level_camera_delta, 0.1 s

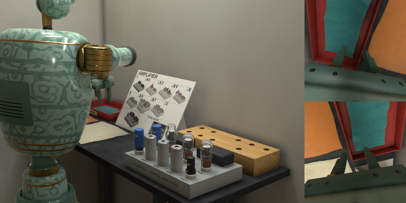R -248 523 2159, 7 100 7, 78 -10 62, 46. L -331 525 2277, 9 100 5, -77 10 -63, 46. Base. Camera 624, 0 24 97, 100 0 0

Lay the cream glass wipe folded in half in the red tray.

R509496463497500503500 L506496462498500503500 B500500500
